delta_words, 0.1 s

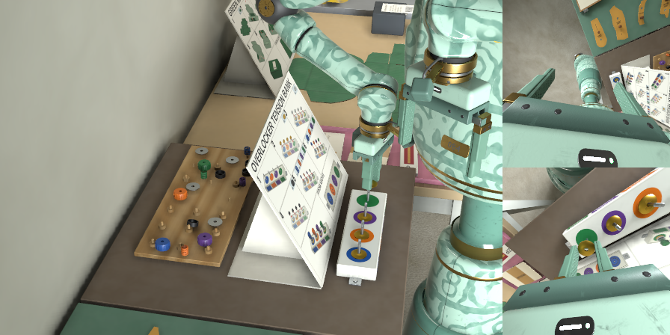R 256 993 1539, 0 100 0, -52 0 -85, 30. L 263 614 1025, 0 100 0, -66 0 75, 110. Base. Camera 1080, 0 53 85, 100 1 0

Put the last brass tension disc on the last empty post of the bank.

R left 1 away 1 tipaway 0 close 9 L right 0 B500500500
